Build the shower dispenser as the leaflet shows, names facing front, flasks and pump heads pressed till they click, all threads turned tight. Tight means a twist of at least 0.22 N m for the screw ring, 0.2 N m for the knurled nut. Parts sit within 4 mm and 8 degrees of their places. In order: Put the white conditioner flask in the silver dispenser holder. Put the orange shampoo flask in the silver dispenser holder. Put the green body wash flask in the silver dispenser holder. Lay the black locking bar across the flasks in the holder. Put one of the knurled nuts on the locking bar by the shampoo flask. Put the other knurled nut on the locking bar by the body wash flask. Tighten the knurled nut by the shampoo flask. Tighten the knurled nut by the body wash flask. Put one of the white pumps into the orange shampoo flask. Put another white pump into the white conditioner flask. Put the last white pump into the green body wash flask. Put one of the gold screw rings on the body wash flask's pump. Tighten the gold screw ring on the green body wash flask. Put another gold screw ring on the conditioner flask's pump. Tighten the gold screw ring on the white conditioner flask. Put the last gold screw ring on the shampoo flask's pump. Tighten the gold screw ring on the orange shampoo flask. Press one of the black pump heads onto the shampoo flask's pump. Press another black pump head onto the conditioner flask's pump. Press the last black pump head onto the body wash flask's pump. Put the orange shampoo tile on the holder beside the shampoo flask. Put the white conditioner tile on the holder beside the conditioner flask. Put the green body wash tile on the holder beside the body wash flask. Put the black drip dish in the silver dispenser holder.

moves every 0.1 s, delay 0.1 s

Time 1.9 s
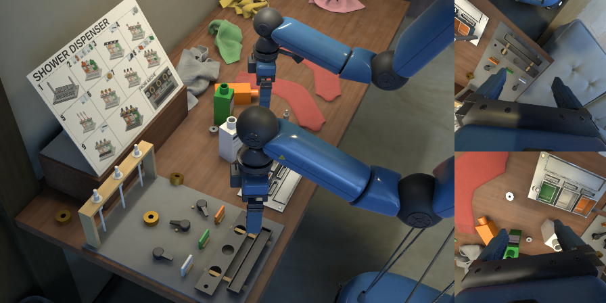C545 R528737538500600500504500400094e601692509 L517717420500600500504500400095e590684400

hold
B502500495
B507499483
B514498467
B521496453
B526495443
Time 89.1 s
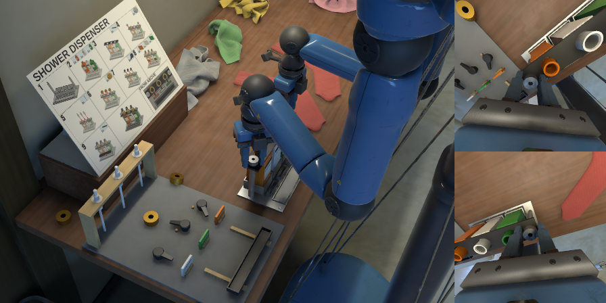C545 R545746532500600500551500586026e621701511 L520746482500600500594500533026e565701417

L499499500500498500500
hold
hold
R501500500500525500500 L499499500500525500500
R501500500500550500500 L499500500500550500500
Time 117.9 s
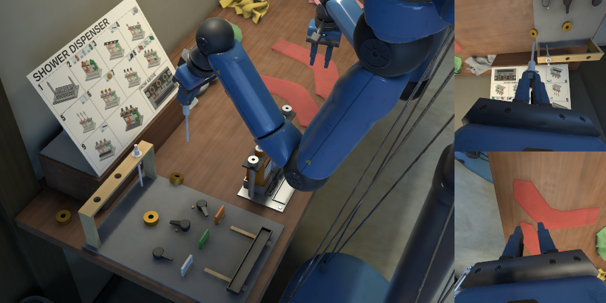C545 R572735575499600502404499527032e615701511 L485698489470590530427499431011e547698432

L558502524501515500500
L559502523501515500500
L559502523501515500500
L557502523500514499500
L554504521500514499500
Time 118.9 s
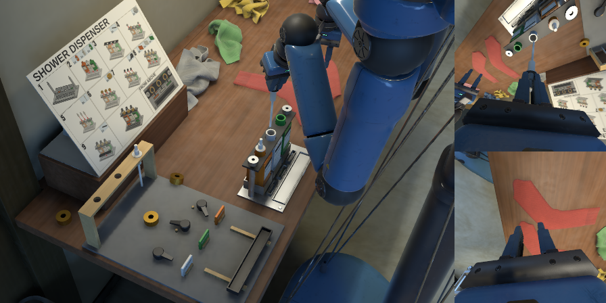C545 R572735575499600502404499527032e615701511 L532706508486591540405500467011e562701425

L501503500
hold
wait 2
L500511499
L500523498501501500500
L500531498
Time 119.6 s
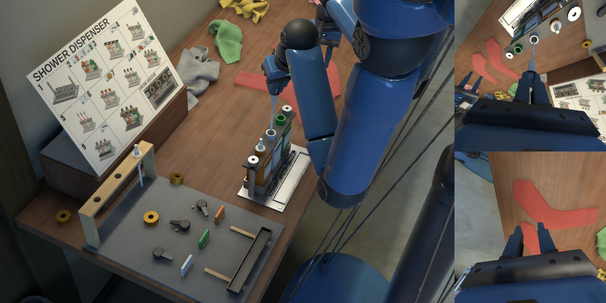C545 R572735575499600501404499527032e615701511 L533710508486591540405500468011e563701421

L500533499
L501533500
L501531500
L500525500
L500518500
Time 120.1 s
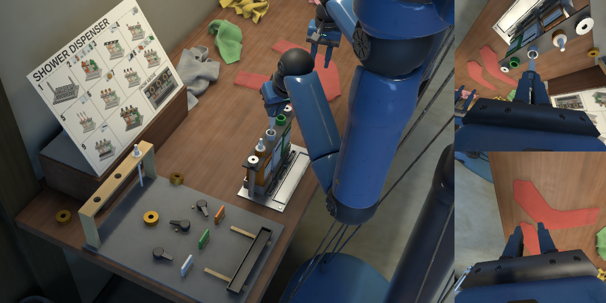C545 R572735575499600502404499527032e615701511 L533728508487590540405500469011e566701413

L500512500
L500509499
L500505499
hold
hold
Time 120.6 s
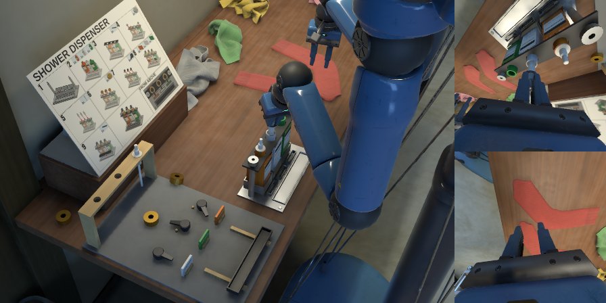C545 R572735575499600502404499527032e615701511 L533733508487590541405500469011e566701411

hold
hold
L500499501
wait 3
L500505500
L500510500
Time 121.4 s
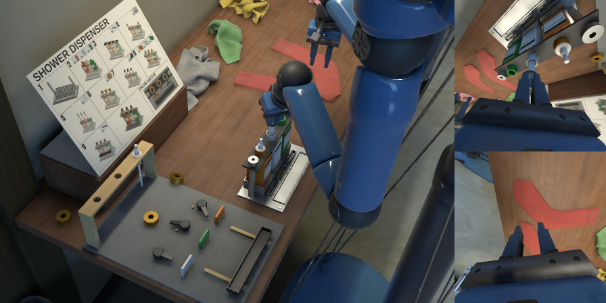C545 R572735575499600502404499527032e615701511 L533733508487590541405500469011e566701411

L500511499
L500511499
L500511500
L500510500
L501505500
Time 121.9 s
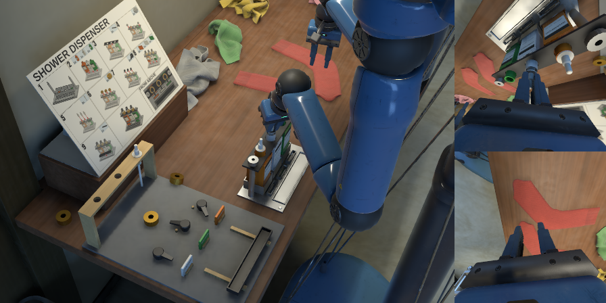C545 R572735575499600502404499527032e615701511 L533739508487590541405500469011e567701410

hold
L500500500
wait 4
L500501500
hold
hold
L500501499500500500513
hold
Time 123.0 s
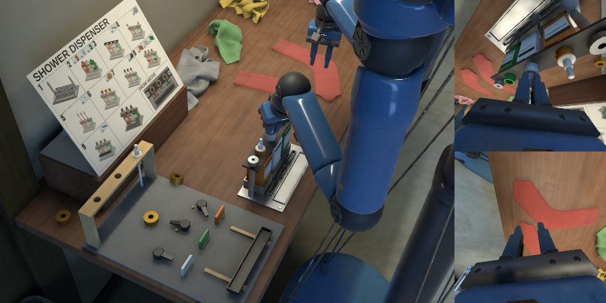C545 R572735575499600502404499527032e615701511 L533740508486590541405500469011e567701410

hold
hold
hold
hold
L501489496
L502478491
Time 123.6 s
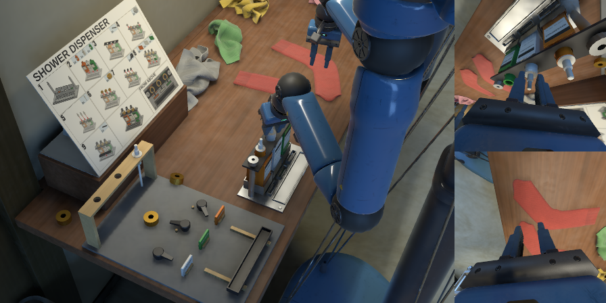C545 R572735575499600502404499527032e615701511 L533739507487590541405500469024e567701409

L501472487500499500500
L495472485500497500508
L475482486500492500500
L455494487500488500500
L445501489500487500500
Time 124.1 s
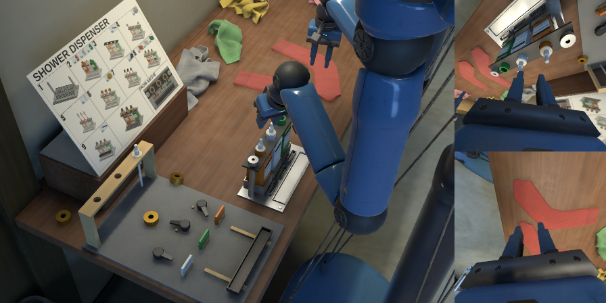C545 R572735575499600502404499527032e615701511 L523728499482590539409500458032e568701409

L443503490499487500500
L442504490499486500500
L443504490500486500500
L443504489500487501500
L443504489500487501500
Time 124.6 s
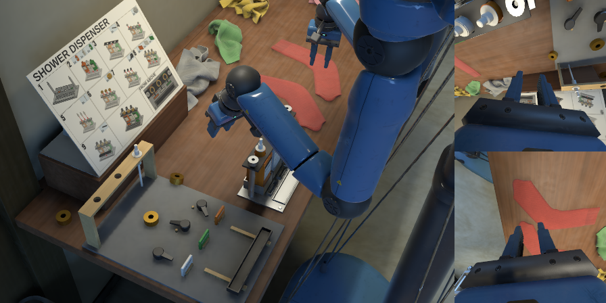C545 R572735575499600502404499527032e615701511 L491730493474591533422501437032e561701420

L443504489500486500500
L444504489499486500500
L446503490499487501500
L449503491500488501500
L457502492500490501500
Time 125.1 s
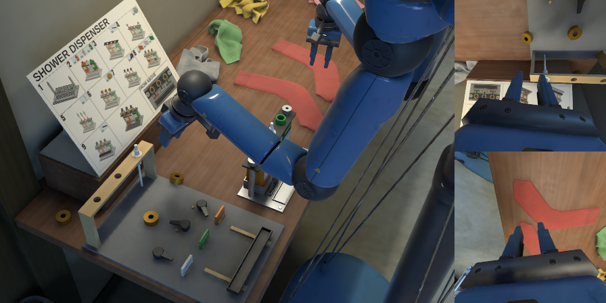C545 R572735575499600502404499527032e615701511 L461732487467591526440501420032e546698429

L466502493500492501500
L476501495500494500500
L484500497500496500500
L492500498
L498500499500499501500
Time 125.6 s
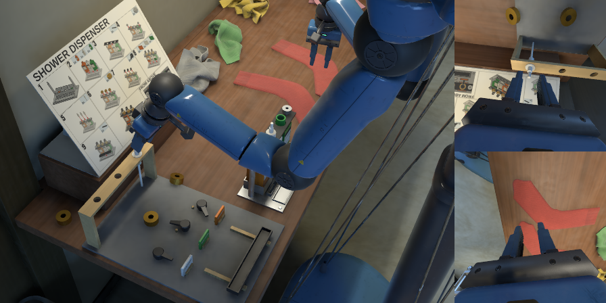C545 R572735575499600502404499527032e615701511 L449733484464591522448501414032e538696432

hold
hold
hold
L496508504
L492516508499500499500
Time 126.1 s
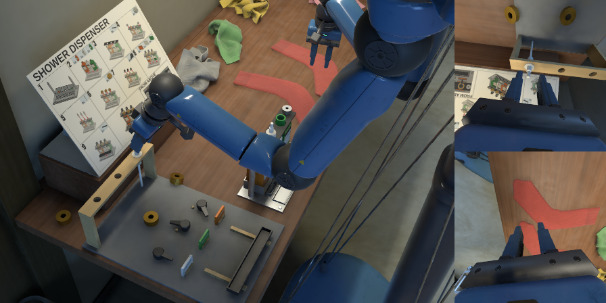C545 R572735575499600502404499527032e615701511 L449734485463590522449500414032e538696432

L491518508
L492518506
L494514504
L497509502
L499505501
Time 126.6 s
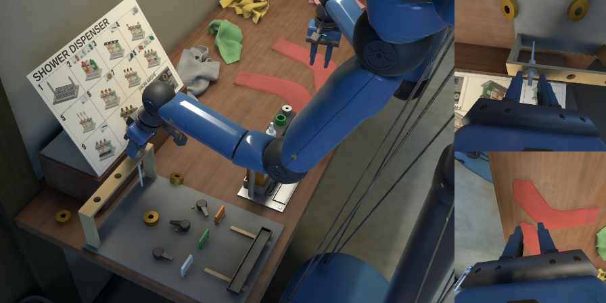C545 R572735575499600502404499527032e615701511 L445743488464591521449500414032e534694434

hold
hold
L500499500500500500468
hold
hold
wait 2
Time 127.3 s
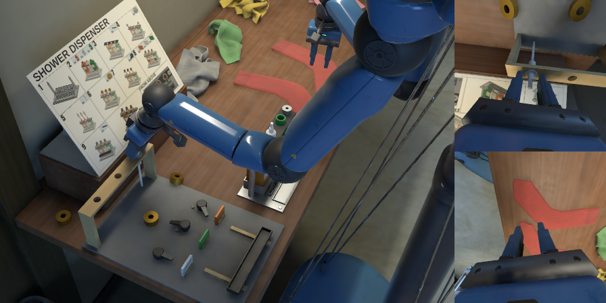C545 R572735575499600502404499527032e615701511 L444743488464591521449500414024e534694435

hold
hold
hold
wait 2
L500487500
L500472500
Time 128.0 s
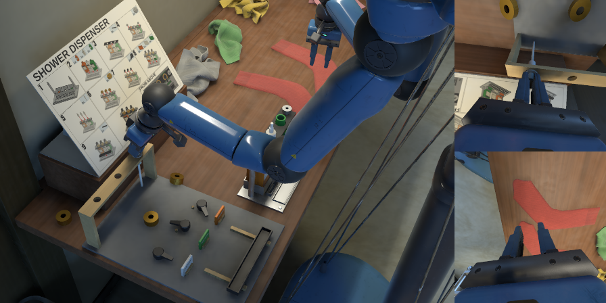C545 R572735575499600502404499527032e615701511 L444741488464591521449500414011e534694435

L500460500
L500454500
L500452500
L500452500
L502450502500501500500
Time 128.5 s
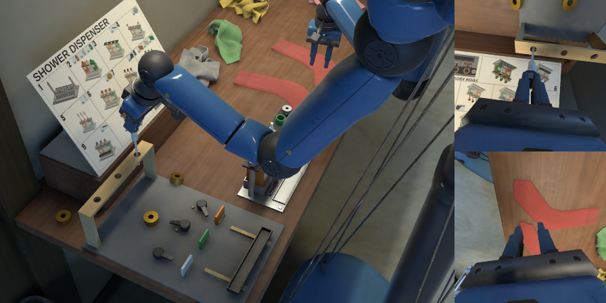C545 R572735575499600502404499527032e615701511 L445716488464591522449500414011e530692437

L509451504500503500500
L526461510500508500500
L544475516500512500500
L554488519500513500500
L557497520500513499500
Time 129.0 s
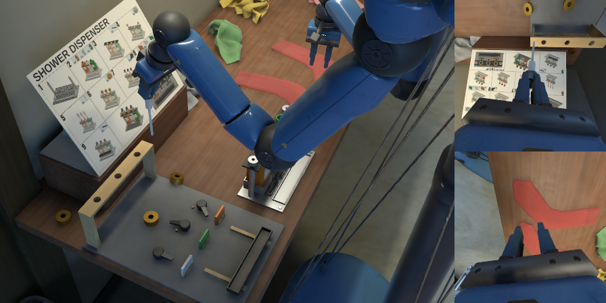C545 R572735575499600502404499527032e615701511 L461698494467590527436500423011e533692440

L558501521500513499500
L557502521500513499500
L557502520500513500500
L558502520500514500500
L558502521500514499500
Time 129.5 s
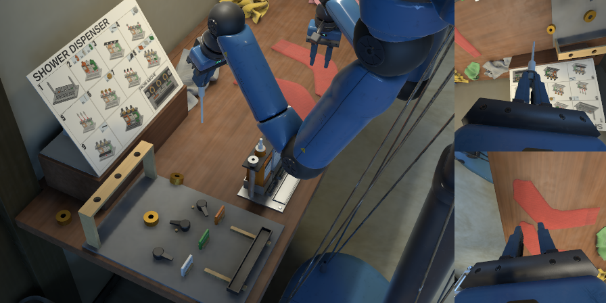C545 R572735575499600502404499527032e615701511 L493698506475591534419499442011e547696439

L558501521500513499500
L558501520500513499500
L558502520500513499500
L556502520500513500500
L553504518500513500500
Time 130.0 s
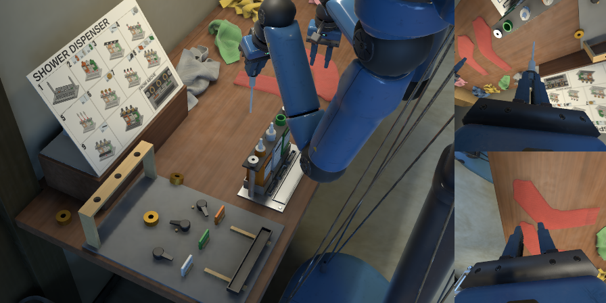C545 R572735575499600502404499527032e615701511 L524698518484591539407499463011e556698439

L544510515501511499500
L533515511501508499500
L520516507500505500500
L509515503500503500500
L503509501
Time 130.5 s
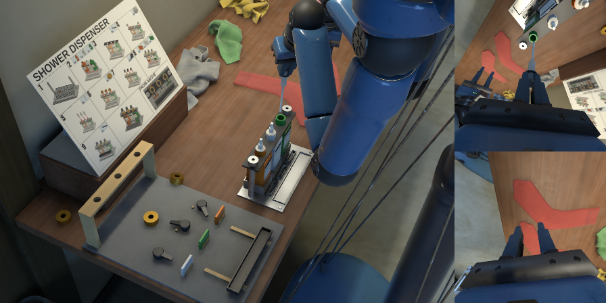C545 R572735575499600502404499527032e615701511 L540705523490591541403500476011e560699436

hold
hold
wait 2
L500511499
L500524499
L500530499501501500500
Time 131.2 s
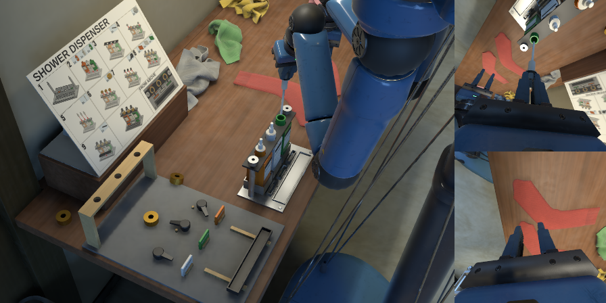C545 R572735575499600501404499527032e615701511 L540710523490591541403500476011e561700432

L501533499
L501534499
L500532500
L500525500
L500517500
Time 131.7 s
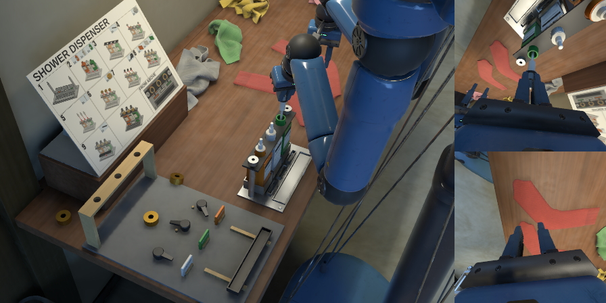C545 R572735575499600502404499527032e615701511 L540728523490590542403500477011e563701425

L500512500
L500510500
hold
hold
hold
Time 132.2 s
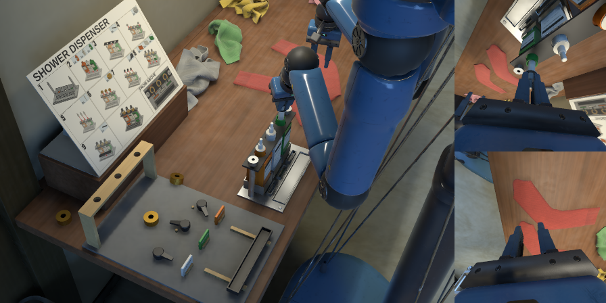C545 R572735575499600502404499527032e615701511 L540733523490590542403500477011e563701423

hold
L501505500
L501510500
L500512499
L500511499
L500511500
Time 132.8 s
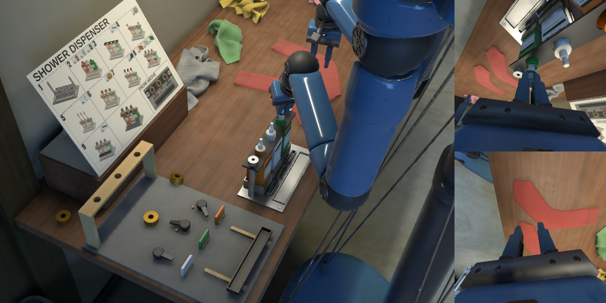C545 R572735575499600502404499527032e615701511 L540737523490590542403500477011e563701422

L500510500
L500505500
hold
hold
L500500500500500500513
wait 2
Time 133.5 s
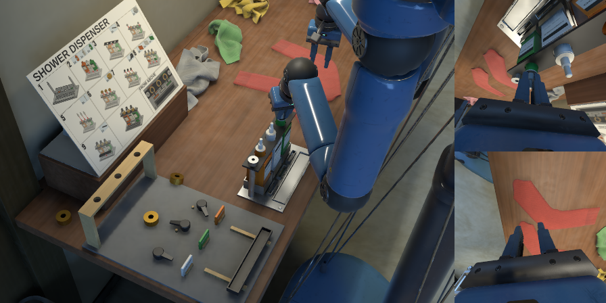C545 R572735575499600502404499527032e615701511 L540740523490590542403500477011e563701422

hold
hold
hold
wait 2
L501488495
L502476489
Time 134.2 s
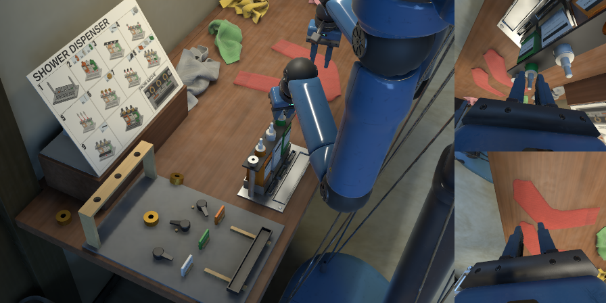C545 R572735575499600502404499527032e615701511 L540740523490590542403500477024e563701421

L502467487499499500500
L499462488498499500523
L484464485494499501500
L467474483490498503500
L456498484489497503500
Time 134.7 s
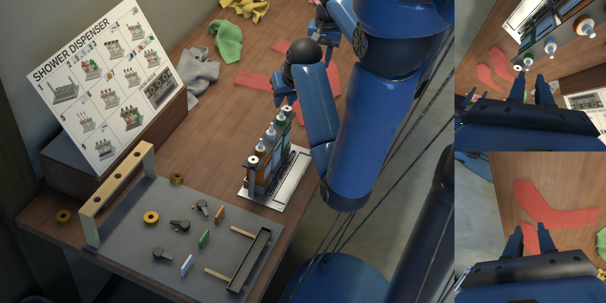C545 R572735575499600502404499527032e615701511 L536722515489592536403498475024e562701425

L450522485489496503500
L450533486489496503500
L451536487490497503500
L452537487490497503500
L452537487490496503500
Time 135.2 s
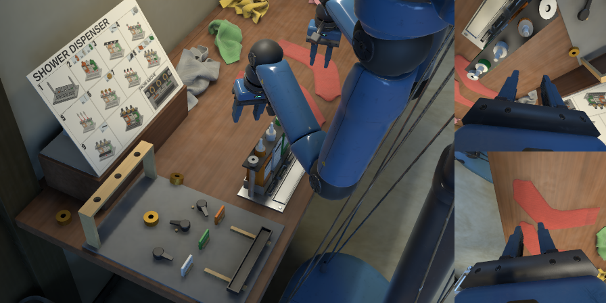C545 R572735575499600502404499527032e615701511 L510735507483597516405488471047e556699431

L452538487490496503500
L452537488491496503500
L453536488491496503500
L456534488491497503500
L462529490492497502500
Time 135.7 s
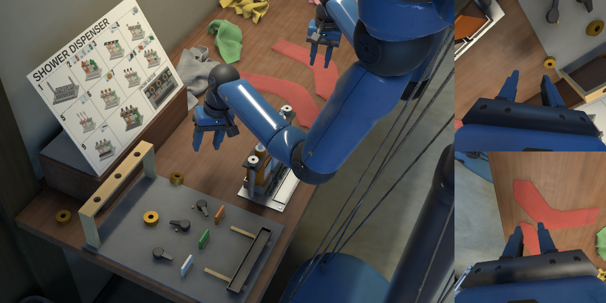C545 R572735575499600502404499527032e615701511 L484756500478598497408478467047e545696440

L469524491494497502500
L478517494496498502500
L485511496497499501500
L493505498
hold
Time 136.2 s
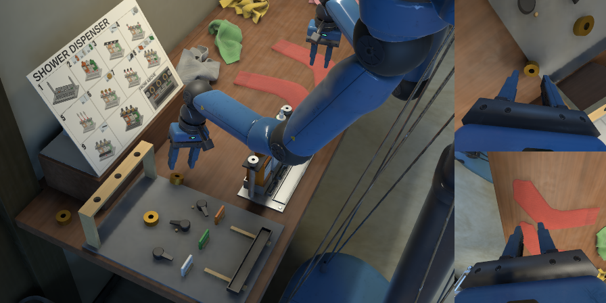C545 R572735575499600502404499527032e615701511 L471766496477596487410474466047e537692446

hold
hold
hold
L498508498499499501500
L497517496498499502500
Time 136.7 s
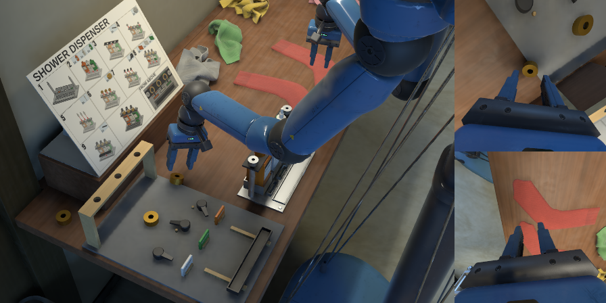C545 R572735575499600502404499527032e615701511 L471767496476596486410473466047e537691447

L496519496498500502500
L496517497
L496514498
L497510498
L499505499
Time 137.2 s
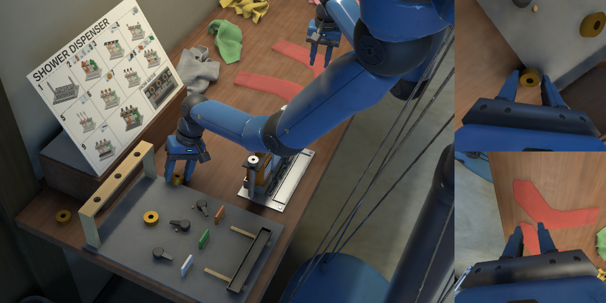C545 R572735575499600502404499527032e615701511 L468776494474595484411471466047e534689449

hold
hold
L500500500500500500460
L500500500500500500460
L500499500500500500460
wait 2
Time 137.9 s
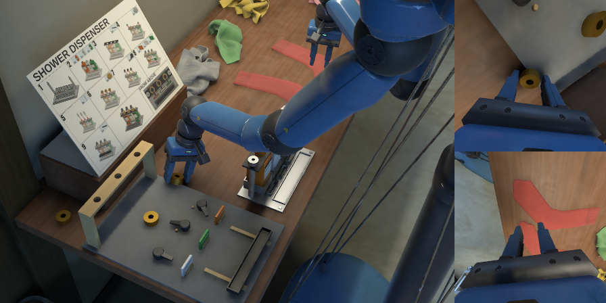C545 R572735575499600502404499527032e615701511 L468777494475595484411471466038e534689449

L500500500500500500490
L500500500500499500490
L500500500500499500490
hold
hold
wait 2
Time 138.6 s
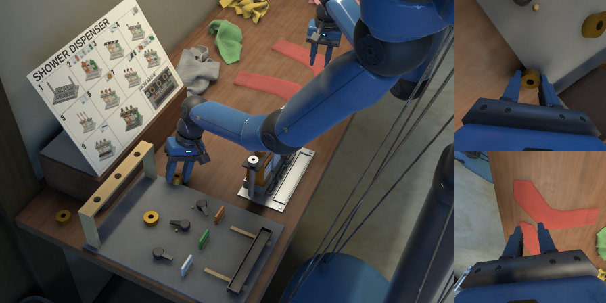C545 R572735575499600502404499527032e615701511 L468777494475595484411471466037e534689450

R502491505504494500500 L502487500500501500500
R505479512509488499500 L507473503501501500500
R509466519514480498500 L523467509503502498500
R511456524517474498500 L538466514505503497500
R510455525516474499500 L546467517506503497500
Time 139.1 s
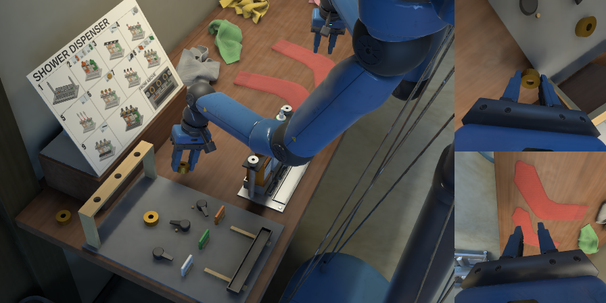C545 R575721583498598521400498498032e615701511 L478763498476597489409474467037e542694443

R509459523514476500500 L548468519506503496500
R507465520512479501500 L548469519506503495500
R504472516510483501500 L549470519506503495500
R503480511507488501500 L549470519507503496500
R502487506505493501500 L548469519506503496500
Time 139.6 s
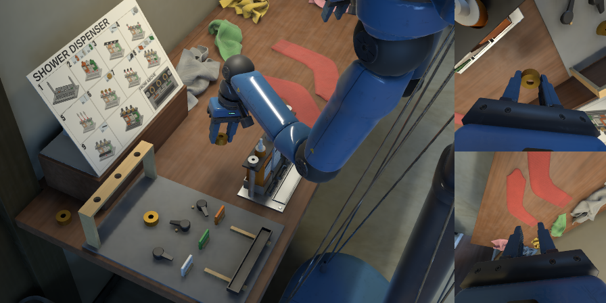C545 R578704593485591537407500463032e613701514 L504746508482598503406484470037e553698437

R501493503503497501500 L548469519506503495500
L549469519506503495500
L548470518506503495500
L546472518506503495500
L540481517506502496500
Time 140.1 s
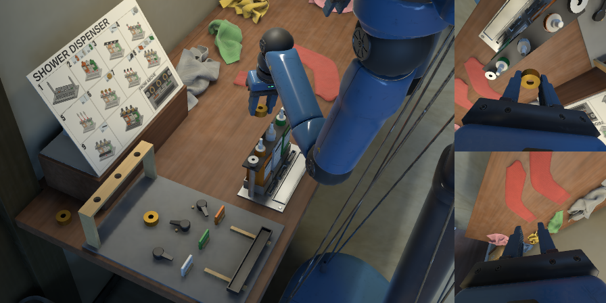C545 R579702593483590539408500460032e613701514 L530729519491598515403495474037e558698438

L533491514505502497500
L522502508503501497500
L511509504502500498500
L503508501
hold
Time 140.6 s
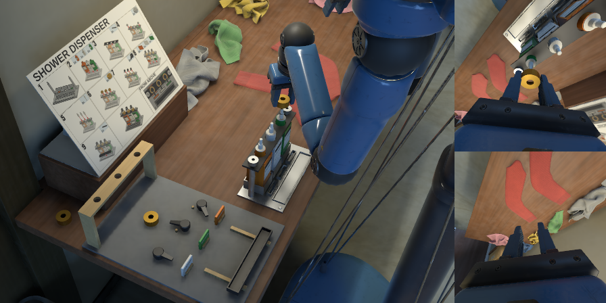C545 R579702593483590539408500460032e613701514 L540730523495598520403500476037e560698437

L500500500
hold
hold
hold
L500512499500501500500
L500524498
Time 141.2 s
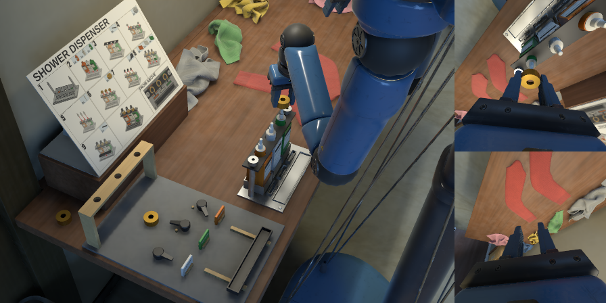C545 R579702593483590539408500460032e613701514 L540732523495598520403500476037e560699437

L500524498
L500519499
L500514500
L500511500
hold
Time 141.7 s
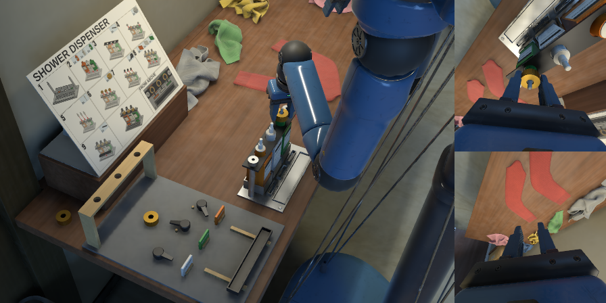C545 R578702593483590539408500460032e613701514 L540742523495598520403500476037e561699434

hold
L500501500500500500510
L500501500500500500507
hold
hold
R500500500
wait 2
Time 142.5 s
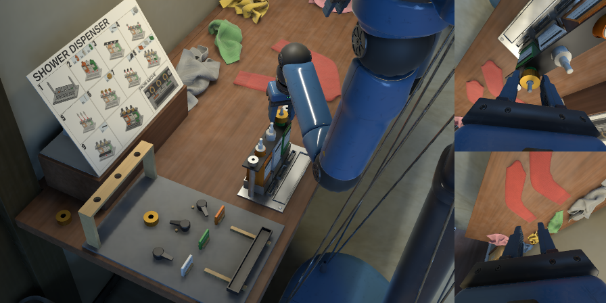C545 R578702593483590539408500460032e613701514 L540743523495598520403500476044e561699434

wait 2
L500498499493500498500
L500497499486500497500
L500498500486500497500
L501501500489497497500
L500501500494478498500
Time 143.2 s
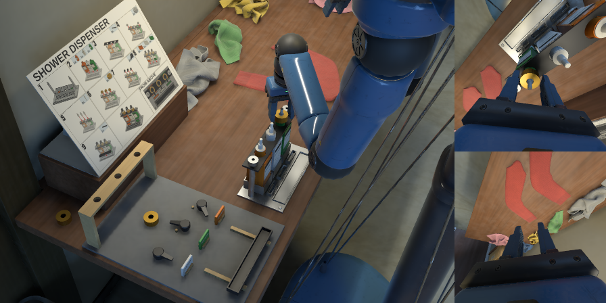C545 R578702593483590539408500460032e613701514 L540742522499600503403500476044e558696444

L500499500498457499500
L500499499500448500500
L500500499500446500500
L500500500500446500500
L500500500500446501500
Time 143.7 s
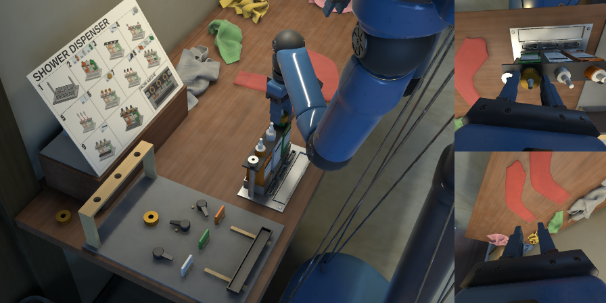C545 R579702593483590539408500460032e613701514 L540742522500600500454500411044e558696445

L500500500500447501500
L501500500500447500500
L500499500501446500500
L500499500501446500500
L500500499500447500500
